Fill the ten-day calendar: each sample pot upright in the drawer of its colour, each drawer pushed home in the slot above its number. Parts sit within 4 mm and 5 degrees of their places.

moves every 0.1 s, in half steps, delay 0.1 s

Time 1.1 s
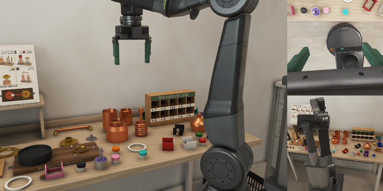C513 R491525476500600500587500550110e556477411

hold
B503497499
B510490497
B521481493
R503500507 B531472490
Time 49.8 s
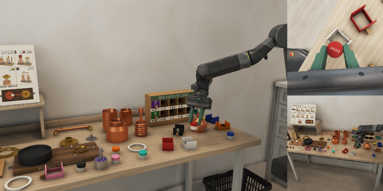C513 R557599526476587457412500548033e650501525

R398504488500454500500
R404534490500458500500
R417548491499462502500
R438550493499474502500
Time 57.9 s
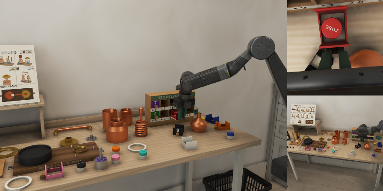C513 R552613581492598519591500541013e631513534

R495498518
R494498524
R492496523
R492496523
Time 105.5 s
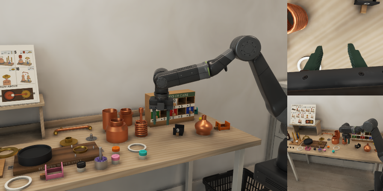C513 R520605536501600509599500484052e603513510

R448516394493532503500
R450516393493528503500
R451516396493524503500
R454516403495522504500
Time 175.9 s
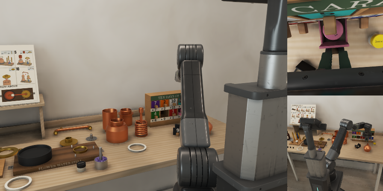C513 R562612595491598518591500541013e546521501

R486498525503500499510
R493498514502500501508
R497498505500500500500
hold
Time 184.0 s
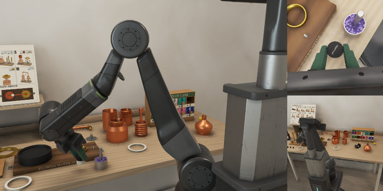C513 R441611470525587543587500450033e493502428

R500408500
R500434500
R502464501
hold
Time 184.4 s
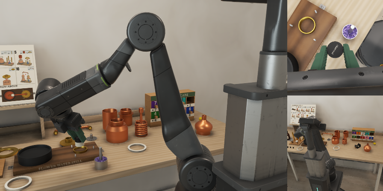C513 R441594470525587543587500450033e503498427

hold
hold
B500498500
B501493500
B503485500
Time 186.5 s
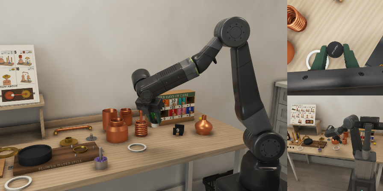C513 R517594519525586544587500451033e580498477

B509441501
B508447501
B507453501
B507460501
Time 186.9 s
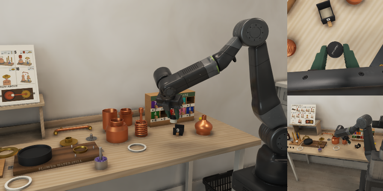C513 R538594533525586544587500451033e601498491

B506467501
B504474500
B502481500
B501490500
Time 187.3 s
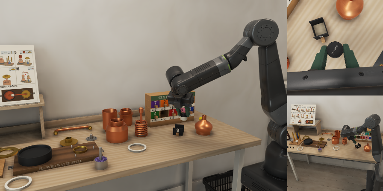C513 R551594542525586544587500451033e616498500

hold
hold
hold
hold
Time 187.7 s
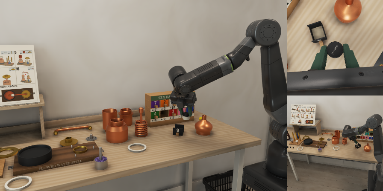C513 R552594542525586544587500451033e616498500

hold
R494518524500492500500
R485536552500484500500
R480552571500476500500
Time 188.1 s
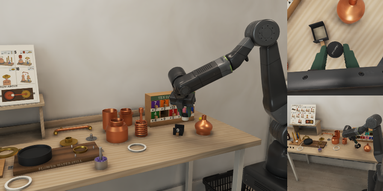C513 R551596545523586545589500455033e615498501

R478554574502472501500
R480546563502476501500
R485534545499484502500
R494518524
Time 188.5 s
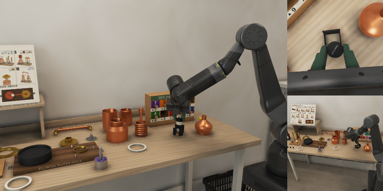C513 R546607559515586548596500470033e608501506

hold
hold
hold
hold
hold
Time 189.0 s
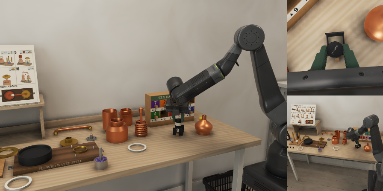C513 R546608561514587548596500472033e606502508

R501498498
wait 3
R507516512
R509532523502498501500
R507542522
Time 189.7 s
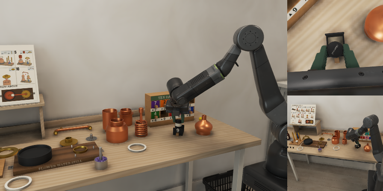C513 R546611563514587548596500472033e605503508

R505542510
R503536502
R502524501500500500510
R502512501
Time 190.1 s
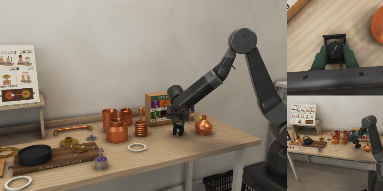C513 R547619565513586549596500473033e601505511

hold
hold
hold
hold
R498472489
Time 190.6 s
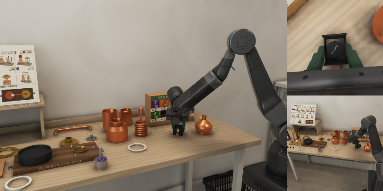C513 R547620565514586549596500473043e600506511

R495450475500500500493
R491460456
R488490445500502500488
R490526457
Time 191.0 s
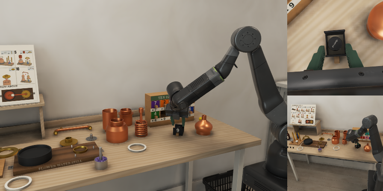C513 R546613560513586549596500473036e603504508

R496552481
R501556498
R503542502
R503522502
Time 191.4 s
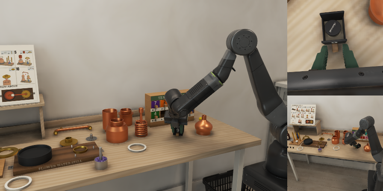C513 R544622554514586549596500472031e597507506

R503508502499500502497
hold
hold
R501498498500500500473
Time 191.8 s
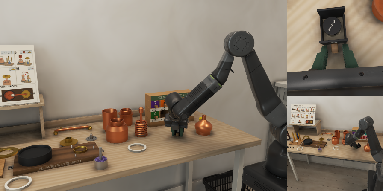C513 R544625555514587548596500472028e596508506

hold
hold
R502498501
hold
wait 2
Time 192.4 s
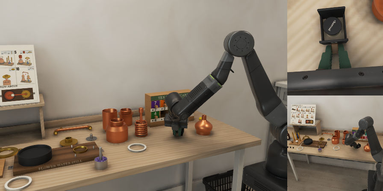C513 R544625555514587548596500472013e596508506

R500472512500484500500
R498448525500468500500
R495450540500452500500
R492466549500440500500
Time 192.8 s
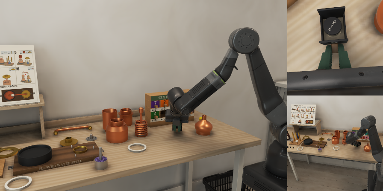C513 R543618558506587549599500487013e601505507

R492474557501434498500
R490474558502436501500
R487480556502452501500
R485488552500472500500
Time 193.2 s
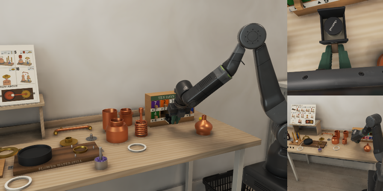C513 R541613570483587547594500533013e610501512

R489496531500488500500
R498498511
hold
hold
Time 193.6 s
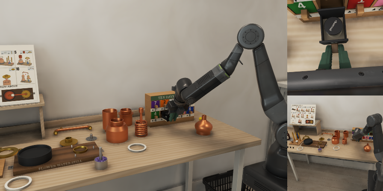C513 R539612576480587546591500541013e610501515

R497498508
R493498517
R491500521
R492498523
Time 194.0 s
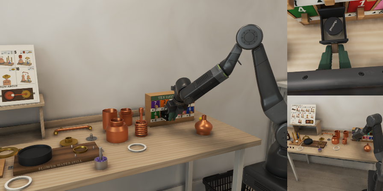C513 R538612578480587546591500541013e610502516

R491498525
R491498525
R491498525
R490498527
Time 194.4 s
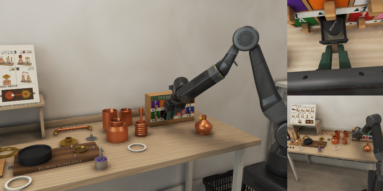C513 R536612583480587545591500541013e607503518

R489498528
R489498531
R489498531
R489498528
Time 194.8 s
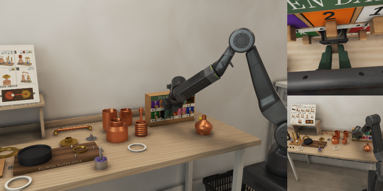C513 R533612589480587545591500541013e605505521

R491498525
R494498520500500500511
hold
hold
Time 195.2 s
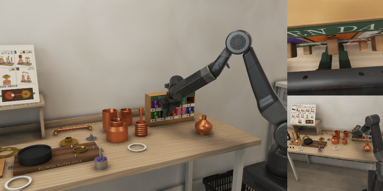C513 R531612593480587545591500541013e603507524

hold
hold
hold
R514482471502500501506
R525458447502500501515
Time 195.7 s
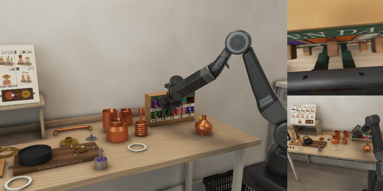C513 R531612594480587545591500541024e602507524

R522416455
R510388481500498500509
R504372498498490499500
R502370504498480499509
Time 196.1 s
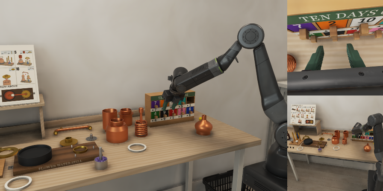C513 R534597586479586546591500541048e613500516

R499378523500462500500
R494396549500446500509
R487434582500436500500
R482470608500430500508
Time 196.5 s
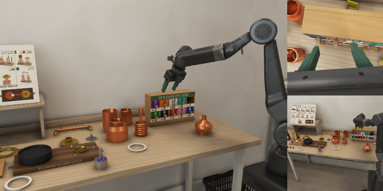C513 R534571591468587539577500563066e623496515

R480492621500426500500
R480498621502426501500
R483500613502430501500
R484506604502436501500
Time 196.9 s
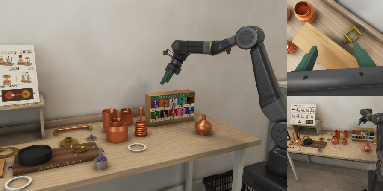C513 R529568615453587517535500594074e615504533

R486532591502442501500
R488566573502448501500
R493596543502460501500
R497614515502472501500
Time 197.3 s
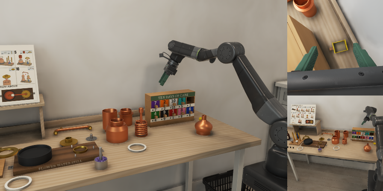C513 R526575635450587496492500600074e604522558

R501618498
R504616498500496500500
R503596499
R500572500
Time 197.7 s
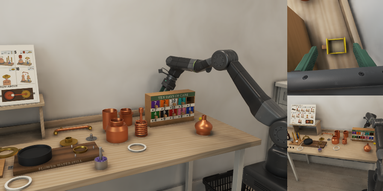C513 R526600637451587490479500598074e601530564

R501534498
R502510497
hold
hold
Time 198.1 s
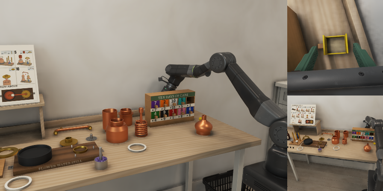C513 R526610637451587490479500598074e600532565

R502522501500502500500
R502546501
R500550500500502500500
R501534498
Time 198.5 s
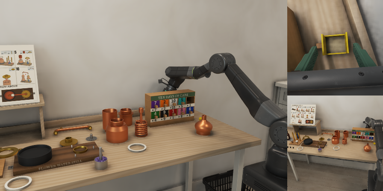C513 R526615637451587490480500598074e599534566

R502518497
hold
hold
R503498499500500500480
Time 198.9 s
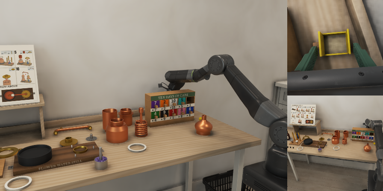C513 R526620637451587490481500598074e598535567

hold
hold
hold
hold
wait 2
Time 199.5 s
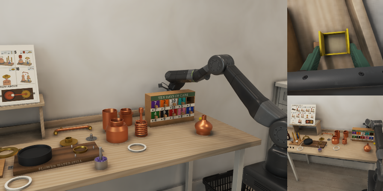C513 R526620637451587490481500598058e598535567

hold
R501466498
R501434498
R503412499
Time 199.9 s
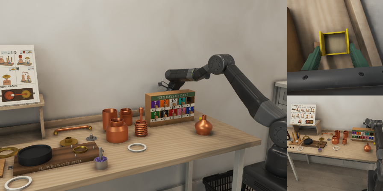C513 R526616637451587490481500598057e599535567

R503410499
R501404498
R501398498
R501390498
